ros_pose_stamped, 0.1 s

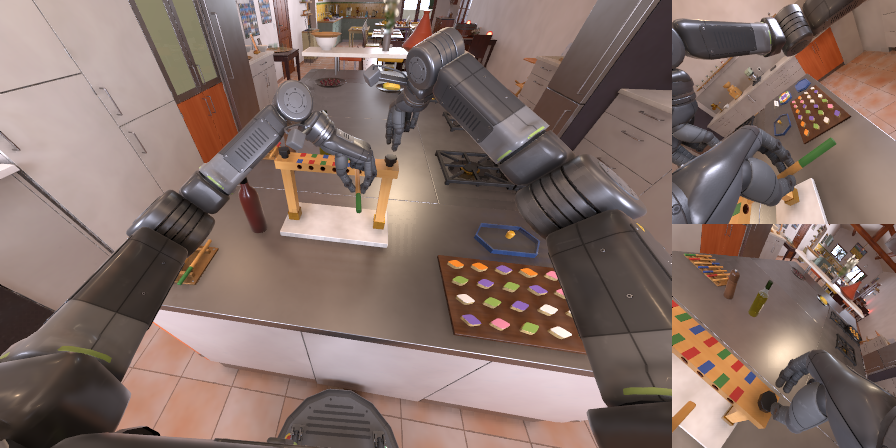R 656 -112 335, 0 0 -100, 100 5 0, 20, tips 15 29 124, 24 64 125, 7 65 126, -10 40 66, -21 39 60. L 516 -21 289, -1 -18 -98, -1 98 -18, 7, tips 15 -34 124, 24 -56 126, 7 -56 125, -10 -43 56, -22 -42 50. Base. Head 4 45. Camera 76 4 604, 70 4 -71, 6 -100 0
right_pose: {position: {x: 0.6556, y: -0.1124, z: 0.3347}, orientation: {x: -0.688, y: -0.726, z: 0.001, w: 0.001}}
right_gripper: {position: 0.0202}
right_thumb: {thumb_x: 0.0152, thumb_y: 0.0293, thumb_z: 0.1244}
right_index: {index_x: 0.0237, index_y: 0.0644, index_z: 0.1248}
right_middle: {middle_x: 0.0065, middle_y: 0.0646, middle_z: 0.1256}
right_ring: {ring_x: -0.0099, ring_y: 0.0402, ring_z: 0.0662}
right_little: {little_x: -0.0214, little_y: 0.0391, little_z: 0.0598}
left_pose: {position: {x: 0.5157, y: -0.0211, z: 0.2889}, orientation: {x: 0.004, y: -0.996, z: 0.092, w: 0.004}}
left_gripper: {position: 0.0070}
left_thumb: {thumb_x: 0.0153, thumb_y: -0.0343, thumb_z: 0.1239}
left_index: {index_x: 0.0239, index_y: -0.0565, index_z: 0.1255}
left_middle: {middle_x: 0.0068, middle_y: -0.0563, middle_z: 0.1254}
left_ring: {ring_x: -0.0100, ring_y: -0.0428, ring_z: 0.0558}
left_little: {little_x: -0.0219, little_y: -0.0420, little_z: 0.0504}
base: {forward: 0.0000, left: 0.0000, turn_left: 0.000}
head: {pan: 0.063, tilt: 0.786}

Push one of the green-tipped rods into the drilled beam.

right_pose: {position: {x: 0.6558, y: -0.1123, z: 0.3346}, orientation: {x: -0.688, y: -0.726, z: 0.002, w: 0.001}}
right_gripper: {position: 0.0201}
right_thumb: {thumb_x: 0.0148, thumb_y: 0.0289, thumb_z: 0.1246}
right_index: {index_x: 0.0237, index_y: 0.0646, index_z: 0.1249}
right_middle: {middle_x: 0.0065, middle_y: 0.0648, middle_z: 0.1254}
right_ring: {ring_x: -0.0100, ring_y: 0.0404, ring_z: 0.0660}
right_little: {little_x: -0.0210, little_y: 0.0385, little_z: 0.0594}
left_pose: {position: {x: 0.5414, y: -0.0182, z: 0.2703}, orientation: {x: -0.053, y: -0.994, z: 0.096, w: 0.005}}
left_gripper: {position: 0.0000}
left_thumb: {thumb_x: 0.0162, thumb_y: -0.0470, thumb_z: 0.1197}
left_index: {index_x: 0.0227, index_y: -0.0503, index_z: 0.1234}
left_middle: {middle_x: 0.0061, middle_y: -0.0495, middle_z: 0.1225}
left_ring: {ring_x: -0.0101, ring_y: -0.0431, ring_z: 0.0557}
left_little: {little_x: -0.0213, little_y: -0.0416, little_z: 0.0506}
base: {forward: 0.0000, left: 0.0001, turn_left: 0.000}
head: {pan: 0.060, tilt: 0.786}
